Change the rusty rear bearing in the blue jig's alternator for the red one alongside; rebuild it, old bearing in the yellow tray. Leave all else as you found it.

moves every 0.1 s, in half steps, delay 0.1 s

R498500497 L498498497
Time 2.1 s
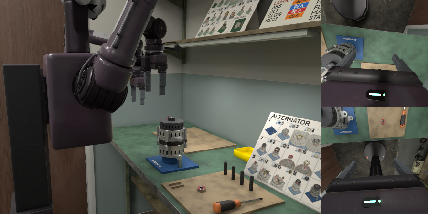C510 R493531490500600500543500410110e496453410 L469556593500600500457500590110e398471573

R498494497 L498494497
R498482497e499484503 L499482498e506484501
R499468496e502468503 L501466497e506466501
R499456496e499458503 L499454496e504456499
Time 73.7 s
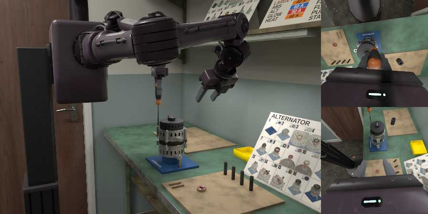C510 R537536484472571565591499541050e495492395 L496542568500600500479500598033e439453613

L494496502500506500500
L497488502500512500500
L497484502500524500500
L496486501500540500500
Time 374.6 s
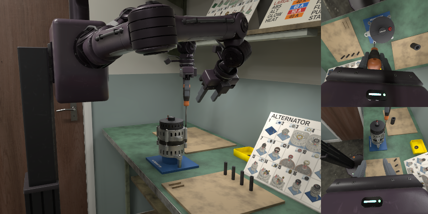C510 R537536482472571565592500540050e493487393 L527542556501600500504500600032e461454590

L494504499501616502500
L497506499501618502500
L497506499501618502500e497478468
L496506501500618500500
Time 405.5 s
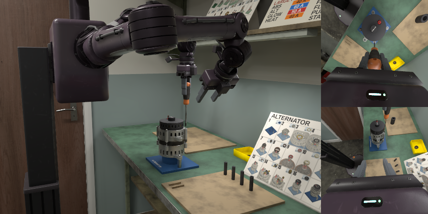C510 R537536482472571565592500540050e493487393 L527541555500600500549500587032e461454590

L497512502
L497512502500508500500
L496508501500548500500e501492487
L496506501500590500500e496480481
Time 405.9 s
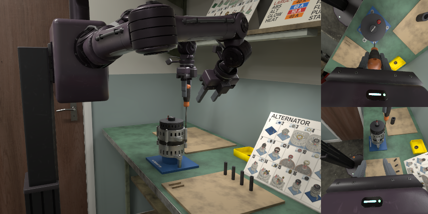C510 R537536482472571565592500540050e493487393 L528543555500600500551500586032e462455590

L496506501500610500500
L496506501500614500500
L496506501500616500500e495478475
L496506501500616500500
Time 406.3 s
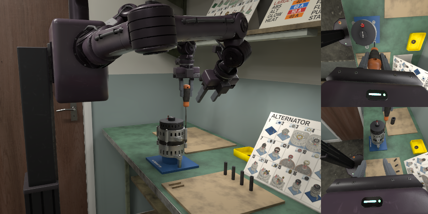C510 R537536482472571565592500540050e493487393 L527543555501600500596499529032e460450587

L496506501500616500500
L496506501500616500500e500492483
L496506501500616500500e504500492
L497506502500616500500e506506498
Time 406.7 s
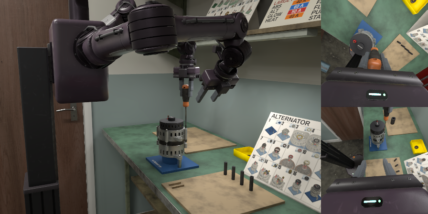C510 R537536482472571565592500540050e493487393 L527543555500600500577500437032e458445582

L497506502500616500500e507508503
L497506502500616500500e506506498
L497506502500616500500e505504497
L496506501500616500500e504506499
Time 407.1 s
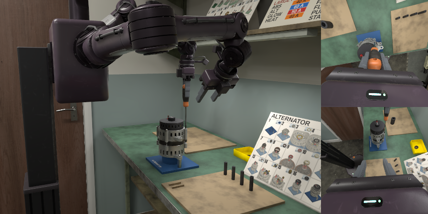C510 R537536482472571565592500540050e493487393 L528543555500600500502500400032e459445582

L496506501500616500500e506506501
L496506501500616500500e504506499
L497506502500616500500e504506499
L497506502500616500500e504506499
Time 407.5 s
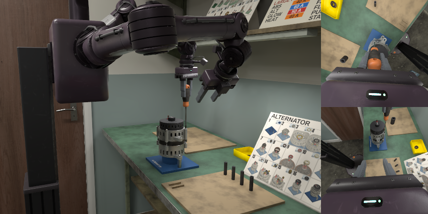C510 R537536482472571565592500540050e493487393 L528543555500600501425501434032e458445582

L497506502498616501500e506504498
L496506501500616500500e506504498
L496506501500616500500
L496506501500608500500
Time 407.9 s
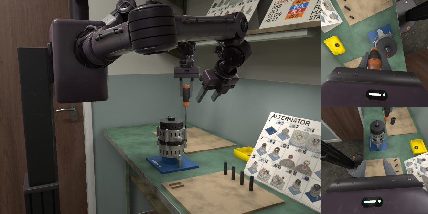C510 R537536482472571565592500540050e493487393 L528543555501600501401500514032e458445582

L496506501500568500500
hold
hold
L497506502498502501500
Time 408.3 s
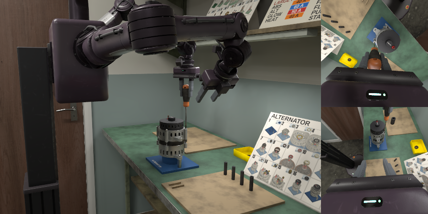C510 R537536482472571565592500540050e493487393 L528543555501600501415500552032e457443579

hold
hold
L494496502500494500500
L496488501500486500500
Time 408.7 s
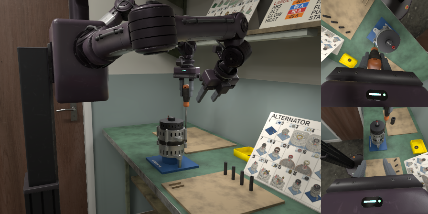C510 R537536482472571565592500540050e493487393 L528543555500600500415500552032e457443579

L496484501500476500500
L496486501500460500500
L494492502500432500500
L496496501499406498500
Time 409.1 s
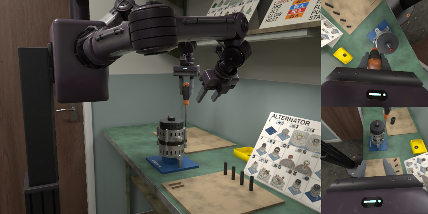C510 R537536482472571565592500540050e493487393 L528541555500600500404500529032e457443580

L497498499499394498500
L497498502500392500500
L497500502500392500500
L496500501499392498500
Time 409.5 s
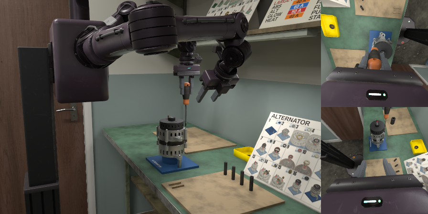C510 R537536482472571565592500540050e493487393 L528540555500600500408500461032e459448585

L496498501499392498500
L496498501500390500500
L496498501500390500500e509514499
L496498501500392500500e504504495
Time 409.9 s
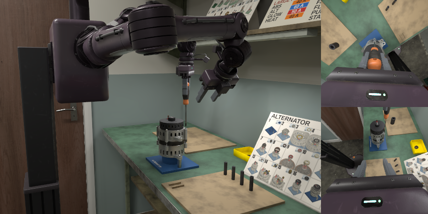C510 R537536482472571565592500540050e493487393 L527541555500600500477500403032e461454589

L496498501500392500500e504502495
L496498501500392500500e504500495
L497500502499392498500e505504497
L497500502499392498500e504502495
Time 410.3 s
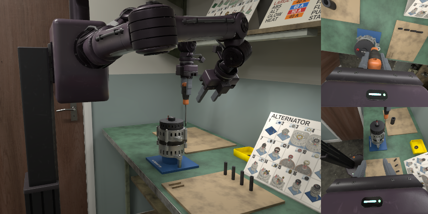C510 R537536482472571565592500540050e493487393 L527540555500600500556500417032e461454589

L496498501500390500500e505504494
L496498501500390500500e505502494
L496498501500392500500e505502494
L496498501500392500500e504502495
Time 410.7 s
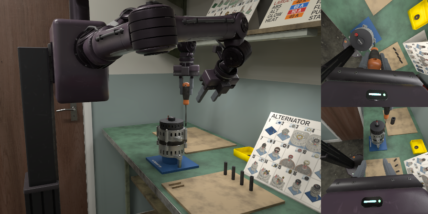C510 R537536482472571565592500540050e493487393 L528541555500600500597500475032e461454590

L496498501500390500500e503500493
L496500501499390498500e503500493
L496498501499392498500e505504497
L497498502500400500500e504502495
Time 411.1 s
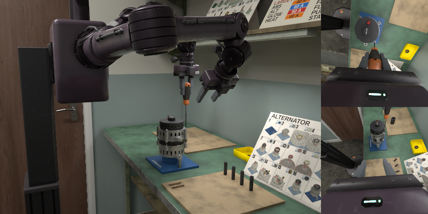C510 R537536482472571565592500540050e493487393 L527541555501600500578499563032e461453589

L497498502498436501500
Le503498493
hold
L496498501502500499500
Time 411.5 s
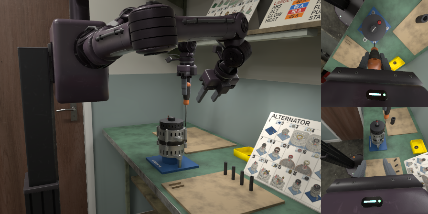C510 R537536482472571565592500540050e493487393 L528541555500600500549500587032e461453589

hold
hold
L497504499
L497510499
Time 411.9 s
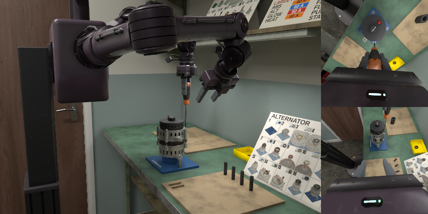C510 R537536482472571565592500540050e493487393 L527540555500600501548499588032e461453589

L498514501
L498512501499506498500
L496508501500538500500
L496506501500572500500
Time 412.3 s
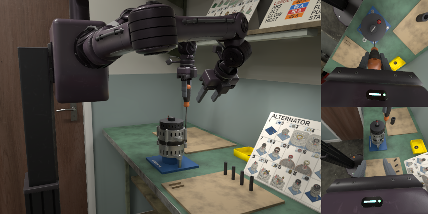C510 R537536482472571565592500540050e493487393 L528543555500600500553500585032e462454589

L496506501500588500500e496484483
L496506501500592500500
L496506501500592500500
L495506503500586500500
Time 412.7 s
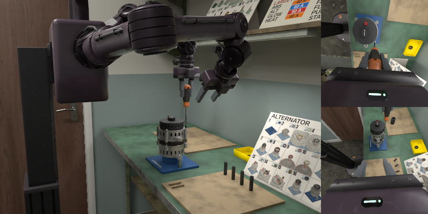C510 R537536482472571565592500540050e493487393 L528543555501600501593499536032e460450586

L495506503500554500500e498490487
hold
L496506501500504500500
hold
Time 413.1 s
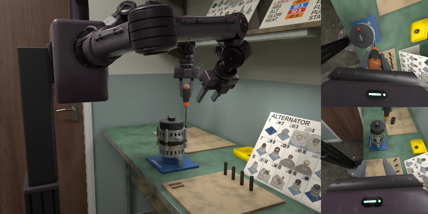C510 R537536482472571565592500540050e493487393 L527543555501600500600499504032e459448584

L497506502500504500500
L497506502500522500500
L497506502500542500500
L497506502500550500500
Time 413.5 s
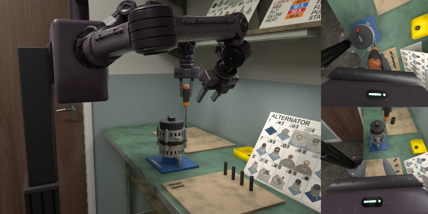C510 R537536482472571565592500540050e493487393 L528543555500600500600500497032e459447583

L497506502500552500500
L497506502500554500500e503504498
L497506502500552500500
L495506503500538500500
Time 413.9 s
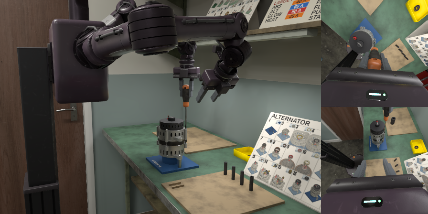C510 R537536482472571565592500540050e493487393 L528543555500600500590500456032e459446582

L495506503499526498500e506506501
L497506502499520498500
L497506502500518500500e509510503
L496506501500518500500
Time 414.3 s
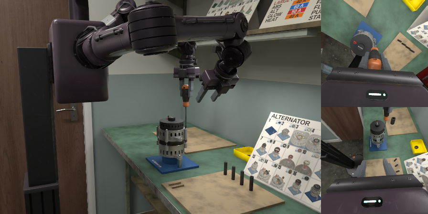C510 R537536482472571565592500540050e493487393 L528543555500600500579500439032e458446582

L497506502500520500500
L497506502500532500500
L496506501500544500500
L496506501502540499500e504506499
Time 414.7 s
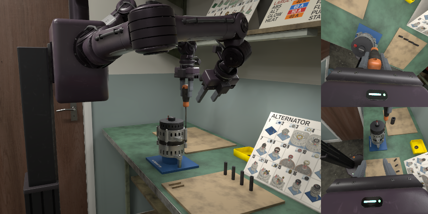C510 R537536482472571565592500540050e493487393 L528543555500600500566500425032e459446582

L496506501499526498500
L497506502499520498500
L497506502500520500500
L497506502500520500500
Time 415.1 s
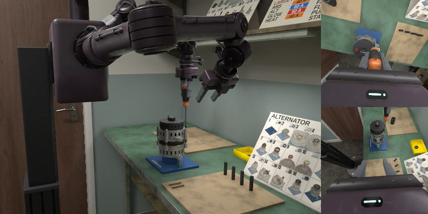C510 R537536482472571565592500540050e493487393 L527543555500600500551500414032e458445582

L497506502500520500500
L497506502500532500500e507510503
L497506502499546498500
L497506502499552498500e504504499
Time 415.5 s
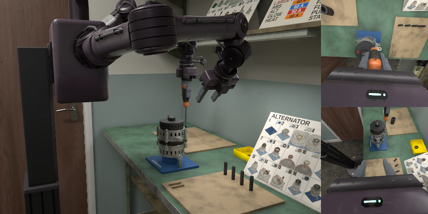C510 R537536482472571565592500540050e493487393 L528543555500600500532500405032e459445581

L496506501500554500500e507508503
L496506501500540500500
L497506502500526500500
L497506502499520498500
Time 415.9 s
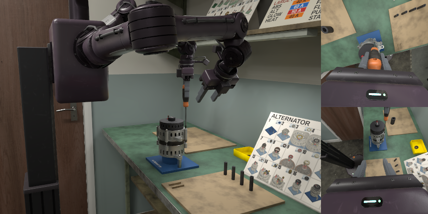C510 R537536482472571565592500540050e493487393 L528543555500600500503500400032e459446582

L496506501499520498500
L496506501500520500500
L496506501500522500500e507510500
L497506502500534500500
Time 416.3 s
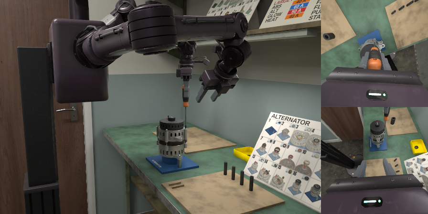C510 R537536482472571565592500540050e493487393 L528543555500600500488500401032e458445581

L497498502500498500500e504500492
L497498502
hold
hold
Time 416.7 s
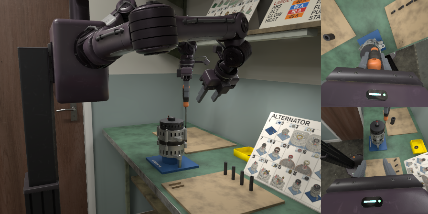C510 R537536482472571565592500540050e493487393 L528543555500600500488500401032e458445581

hold
L494492502500494500500
L495488503500486500500
L495486503500474500500
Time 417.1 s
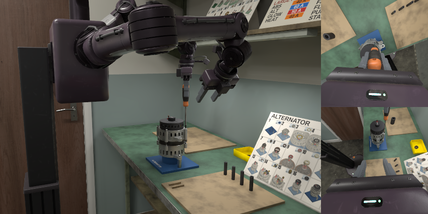C510 R537536482472571565592500540050e493487393 L528543555500600500490500401032e458445582

L497488502500462500500
L496488501500444500500
L497486502500424500500
L499486506499410498500
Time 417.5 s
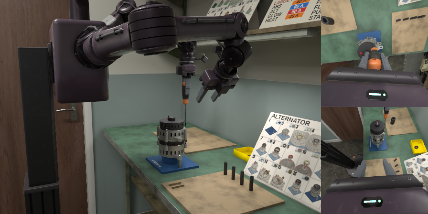C510 R537536482472571565592500540050e493487393 L527540556500600500519500402032e458446583

L502486513499400498500
L507488524500396500500e513520508
L511488534500394500500e513520505
L509490542500394500500e509522513
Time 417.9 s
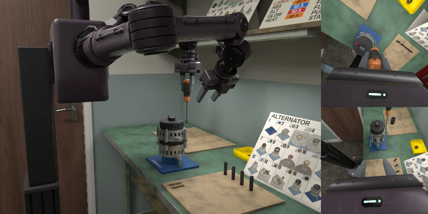C510 R537536482472571565592500540050e493487393 L529537558500600500580500440032e459450588

L502494552500396500500e500512514
L488496557500396500500e489504522
L472496555500396500500e480500531
L460498547502394499500e474500537
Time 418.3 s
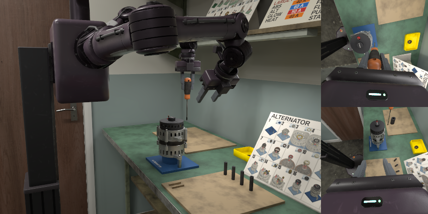C510 R537536482472571565592500540050e493487393 L529536570500600500597500526032e458452593

L454502536502394499500e470498535
L454506522500396500500e474502532
L459508511498396501500e478504525
L469508504498394501500e488506518
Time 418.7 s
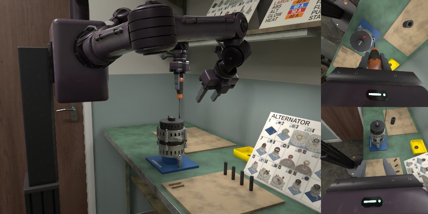C510 R537536482472571565592500540050e493487393 L520537577500600500549499587032e451452601

L479508502500402500500e494502509
L488506501500440500500e498500501
L494502502500478500500e502502499
hold
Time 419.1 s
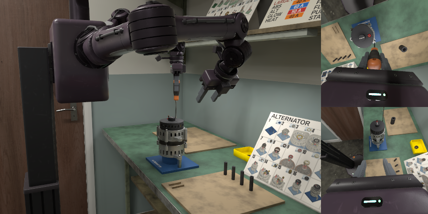C510 R537536482472571565592500540050e493487393 L517539578500600500494500600032e448452604

hold
hold
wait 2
L500502500500474500500
L503506501499448498500
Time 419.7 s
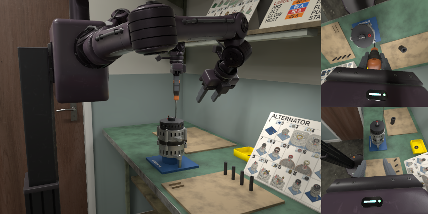C510 R537536482472571565592500540050e493487393 L517539578500600500491500600032e448452604

L501510502499440498500e511516502
L499510503500446500500
L498510501500466500500
L496510501500496500500
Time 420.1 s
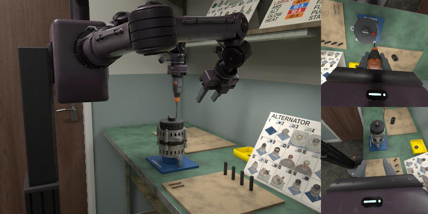C510 R537536482472571565592500540050e493487393 L518541578500600500454500589032e450455605

L494506502500548500500
L495504503500592500500e501484487
L495504503500612500500
L494504502502616499500
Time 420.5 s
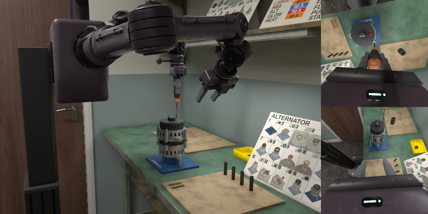C510 R537536482472571565592500540050e493487393 L518542578500600499493501600032e449454605

L496504501502616499500e501478477
L496504501501618502500e505484479
L498504501501618502500
L499504503500616500500e508504497
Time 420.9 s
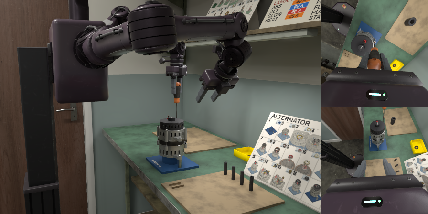C510 R537536482472571565592500540050e493487393 L518542578500600500565500576032e448450602

L498504504500616500500e507510503
L496504505501616497500
L496504505501616497500e503504501
L496504505502616499500
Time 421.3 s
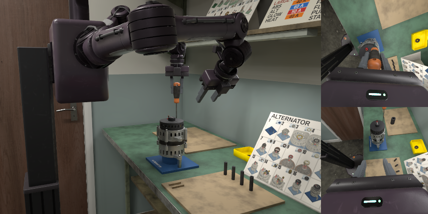C510 R537536482472571565592500540050e493487393 L518542578500600499599500488032e448449601

L497504502502616499500e508506497
L498506501502618499500
L498506501502616499500e509504496
L498506501502616499500e508512504
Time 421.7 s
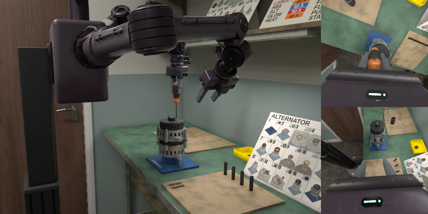C510 R537536482472571565592500540050e493487393 L518542578500600500554500416032e448449601

L497506502500616500500
L497506502500616500500e504504499
L496506501500616500500e505506504
L497506502500618500500e504504499
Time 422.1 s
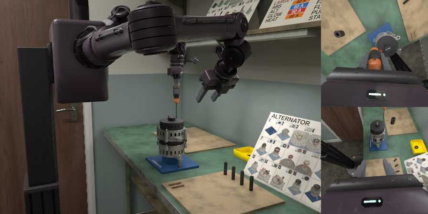C510 R537536482472571565592500540050e493487393 L518542578500600500471500404032e449449601

L497506502500618500500e504506499
L497506502500616500500
L497506502500616500500e506502498
L496506501500616500500
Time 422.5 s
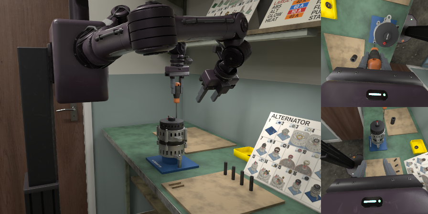C510 R537536482472571565592500540050e493487393 L518542578500600500408500461032e449449601

L497506502500616500500
L497506502500610500500
L496506501502568499500
L496506501502524499500
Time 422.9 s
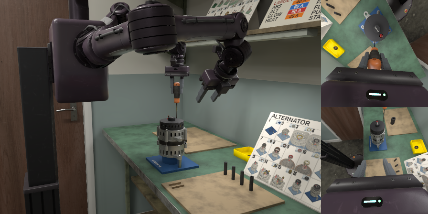C510 R537536482472571565592500540050e493487393 L518542578500600499408500540032e448446599

hold
hold
L495496503500494500500
L495488503500486500500
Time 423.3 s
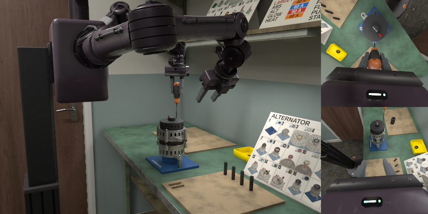C510 R537536482472571565592500540050e493486393 L518542578500600500410500544032e448446598

L496484501500474500500
L494486499500460500500
L494492499500432500500
L496496501500406500500
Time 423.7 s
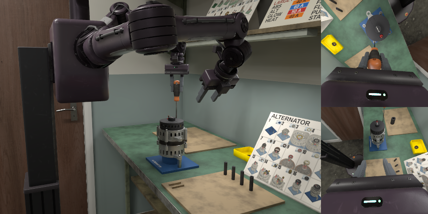C510 R537536482472571565592500540050e493487393 L518540578500600500402500519032e447446599

L498498501500394500500
L499500503502392499500
L497500502502392499500
L496498501499392498500
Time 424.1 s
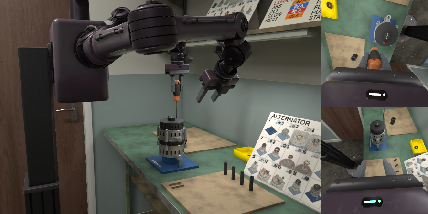C510 R537536482472571565592500540050e493487393 L518540578500600501418500442032e449451603

L496498501499392498500e506508501
L496498501500390500500e505502494
L496498501500390500500e504498492
L496500501500392500500
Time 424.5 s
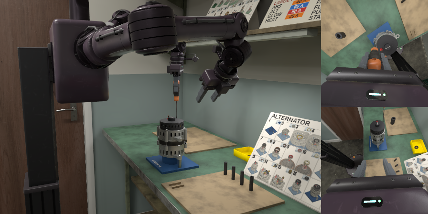C510 R537536482472571565592500540050e493487393 L518540578500600500477500403032e449453604

L496498501500392500500e505500497
L497500502500392500500e505500497
L497498502502390499500e504496495
L496498501500390500500e506504498
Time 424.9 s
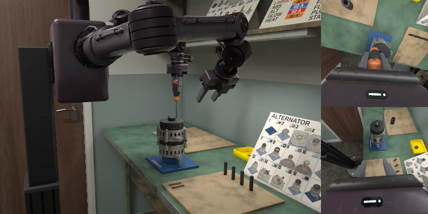C510 R537536482472571565592500540050e493487393 L518540578500600500564500423032e449453604

L496498501499392498500e504500495
L496500501500392500500
L496498501500390500500e505500494
L497498502500390500500e505500497
